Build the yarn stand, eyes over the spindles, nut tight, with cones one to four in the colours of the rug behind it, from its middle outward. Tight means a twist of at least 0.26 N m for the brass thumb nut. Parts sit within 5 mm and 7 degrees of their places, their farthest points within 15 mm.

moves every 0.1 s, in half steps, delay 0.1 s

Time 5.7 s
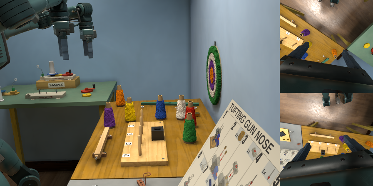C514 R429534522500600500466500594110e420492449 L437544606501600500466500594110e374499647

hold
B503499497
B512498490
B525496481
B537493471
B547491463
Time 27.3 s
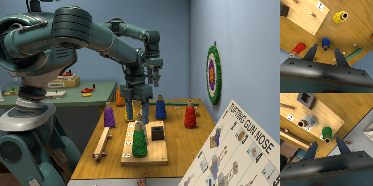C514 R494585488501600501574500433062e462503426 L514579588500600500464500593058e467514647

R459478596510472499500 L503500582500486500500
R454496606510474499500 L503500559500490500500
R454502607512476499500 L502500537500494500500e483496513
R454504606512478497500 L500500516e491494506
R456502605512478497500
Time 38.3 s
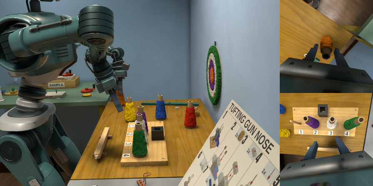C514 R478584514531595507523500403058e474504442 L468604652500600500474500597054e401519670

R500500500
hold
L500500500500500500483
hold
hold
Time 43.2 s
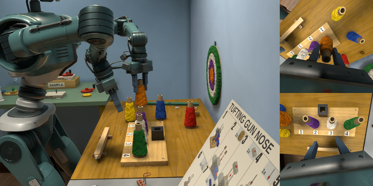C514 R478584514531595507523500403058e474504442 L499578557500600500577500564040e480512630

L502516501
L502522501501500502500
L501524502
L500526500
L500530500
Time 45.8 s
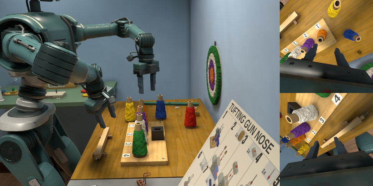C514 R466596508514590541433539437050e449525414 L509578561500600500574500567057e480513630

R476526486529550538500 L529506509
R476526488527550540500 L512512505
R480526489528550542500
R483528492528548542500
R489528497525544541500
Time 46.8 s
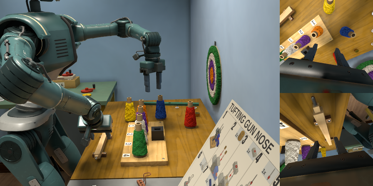C514 R459608505502574567400500504050e434530408 L513579562500600500573500568057e480514630

hold
hold
hold
R498512501500500500490
R497526503
R497540503
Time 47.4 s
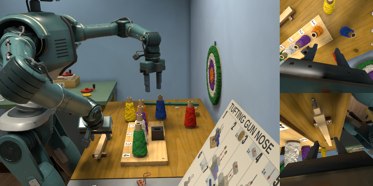C514 R459610505502574567400500503045e435531409 L513579562500600500573500568057e480514630

R498548501
R500544500
R500534500
R500518500
hold
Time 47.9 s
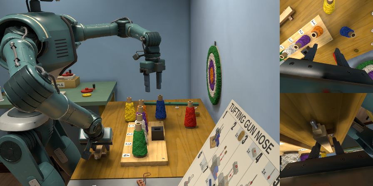C514 R458621505502574567400500503040e438536411 L513579562500600500573500568057e480514630

hold
R500500500500500500460
hold
hold
hold
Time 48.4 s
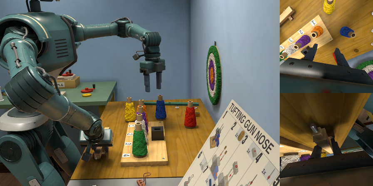C514 R458621505502574567400500503021e438536411 L513579562500600500573500568057e480514630

hold
hold
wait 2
R506488500501494496500
R513472503499488490500
R525448508501480481500e507472496
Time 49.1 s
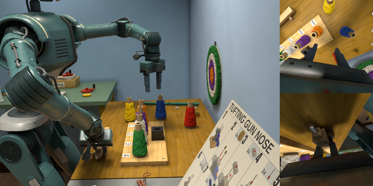C514 R459619505502574567400502500019e438535411 L513579562500600500573500568057e480514630

R534426512501472473500e509462495
R541412516501464465500
R544406517500460463500
R546404517500458461500
R545404515502458460500
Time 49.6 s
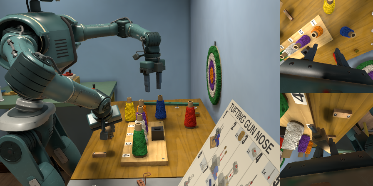C514 R469598509503574568409530471019e441525410 L513579562500600500573500568057e480514630

R546404517502458460500
R546404517502458460500e516466504
R546404517502458460500
R548402516502458460500
R546406517501458458500
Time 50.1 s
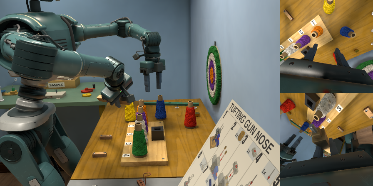C514 R480575513503572569439556444019e444518411 L513579562500600500573500568057e480514630

R546410517501456456500
R544426517501454456500
R542442518502452454500
R537468515502452452500
R532488512502454452500
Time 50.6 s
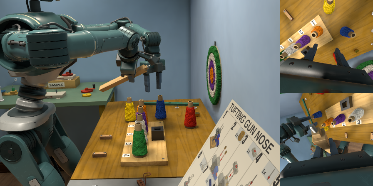C514 R493553517502571571498571429019e452514416 L513579562500600500573500568057e480514630

R528498511502454452500e518510514
R528500511501452450500e518508514
R528502511501454450500
R528504511502454452500
R530506511502454452500
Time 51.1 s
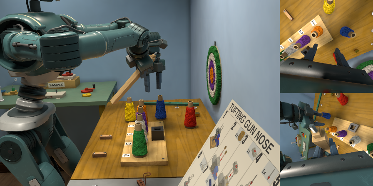C514 R500553520503569572551561439019e456517419 L513579562500600500573500568057e480514630

R530512511501454450500
R530518511501454450500
R530522511501456450500
R530526511501456450500
R529528509502458452500
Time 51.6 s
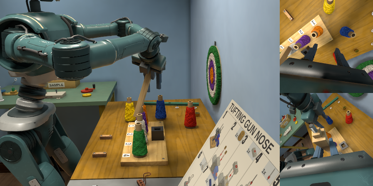C514 R509557523503568574594523475019e462525425 L513579562500600500573500568057e480514630

R522524506501468465500
R514518505500478477500
R507512502499490488500
R502510499
R500506500
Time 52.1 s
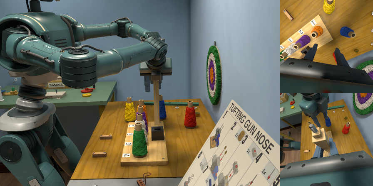C514 R513562525503567574600500496019e463529427 L513579562500600500573500568057e480514630

R500504500
R500502500
hold
hold
R499508502
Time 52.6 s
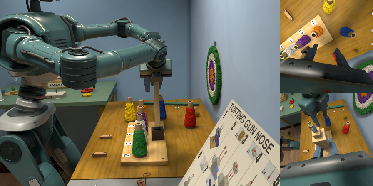C514 R513563525503567574600500496019e463529427 L513579562500600500573500568057e480514630

R497516505
R497520505
R499518502
R500518500
R500520500
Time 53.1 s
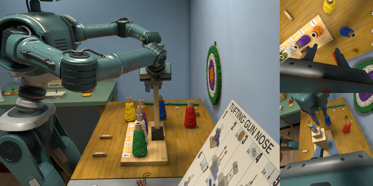C514 R513568525503567574600500496019e463531428 L513579562500600500573500568057e480514630

R500524500e503500503
R500534500e501508504
R500544500 L502500499
R501546502
R501546502
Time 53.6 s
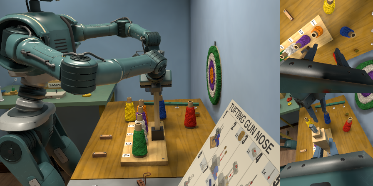C514 R513575525503567574600500496019e463533428 L513579562500600500573500568057e480514630

R500544500
R500542500
R500546500
R500548500
R499548498
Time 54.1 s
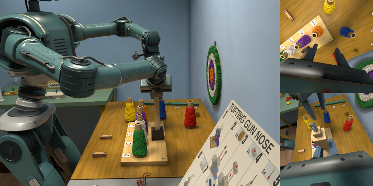C514 R513577526503566575600499496019e463535429 L512579562500600500573500568057e480514630

R499548498497500503500
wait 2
R499538498
R499526498
R499514498
R498504499
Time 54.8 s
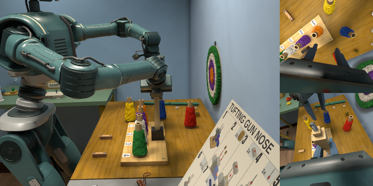C514 R513577526503566575600499496019e463535429 L512579562500600500573500568057e480514630

R498502499
hold
hold
hold
R499502496497500503529 L503500512500484500495
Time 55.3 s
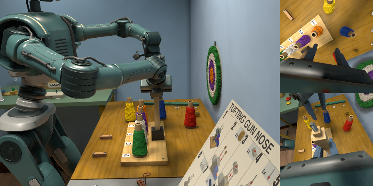C514 R513577526503566575600499496019e463535429 L513579562500600500573500568057e480514630

L507500527500468500500e490492517
R501494489498500501500 L514498544500452500500
R500488477 L517496556500438500500
R498476455 L518496561501432502500
R494470438 L519496563501430502500
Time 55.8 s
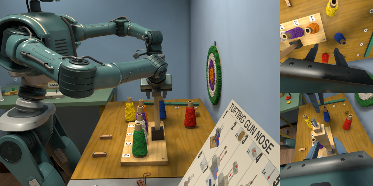C514 R513576522503567574600500496048e462534427 L516578572500600499541501591052e477512635

R479480423500504500500 L518496561502432499500
R461496417500510500500e430478440 L518496561502432499500
R450510414500512500500e415482438 L519498563502430499500
R449512416500514500500e411484445 L519500563502432499500
R449516418501514502500 L519500563500432500500
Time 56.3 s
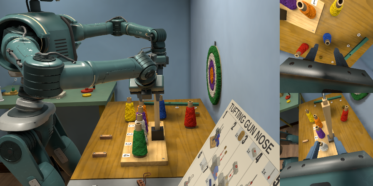C514 R503573499509567573599500488048e441529411 L521577591500600500473500596052e469512645

R449514418501512502500 L519500563500432500500
R452512422500512500500 L519502563502430499500
R459512430498512501500 L519502563502432499500
R471510452498508501500 L521502563500432500500e485498514
R482506470500504500500 L521502563500432500500e487494512
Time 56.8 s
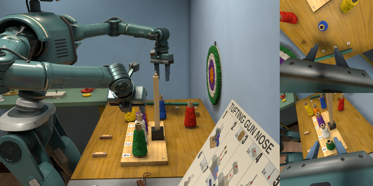C514 R492576481517568572597500477048e422524403 L526577606500600500425500566052e465513649

L520502561500432500500
R497502495 L518502561502432499500
R500500500 L517508557502432499500
L516518552500432500500
L515528548500430500500
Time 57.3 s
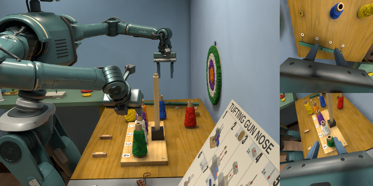C514 R490577478518567572597500476048e418523403 L531579624500600500400500502052e462514652

L514534544502430499500
L513540540502432499500
L512544536500432500500
L511548534500432500500
L511552532500432500500
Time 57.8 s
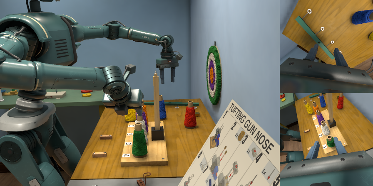C514 R490577478518567572597500476048e418523403 L534590634500600500418500442052e463518652

L510554530502432499500e513514488
L510554528502432499500e513514486
L510554528500432500500e509526487
L508554529500436500500e511530487
L506542521500452500500
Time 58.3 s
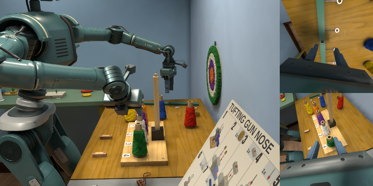C514 R490577478518567572597500476048e418522403 L536603641500600500462500408052e465523649

L505526511502474499500
L502518506500488500500
L501514502
hold
hold
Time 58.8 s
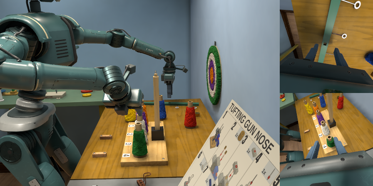C514 R490577479518567572597500476048e418523403 L537610644500600500480499402052e467527646

hold
hold
L499512502502502499490
L495524505
L495540505
L497546505
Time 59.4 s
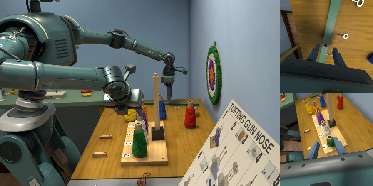C514 R490577478518567572597500476048e418523403 L537614645500600501479500402042e467529646

L499542502
L500530500
L500518500
hold
hold
